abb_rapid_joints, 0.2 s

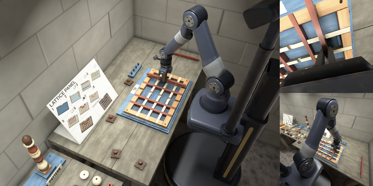R joints 20 42 105 0 33 -19, 414 -127 66, 0 0 -100, 0 -100 0, 13. Torso joints 539. Base. Camera 36 1026 1227, 30 -61 -73, -90 -43 -1
MoveAbsJ [19.7,42.0,105.5,-0.3,32.7,-19.2], vmax, fine, tool0;
g_MoveTo 12.9;
Set_torso [538.7];
Set_base [0.0,0.0,0.0];

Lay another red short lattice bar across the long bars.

MoveAbsJ [19.6,42.3,105.4,-0.2,32.5,-19.3], vmax, fine, tool0;
g_MoveTo 0.0;
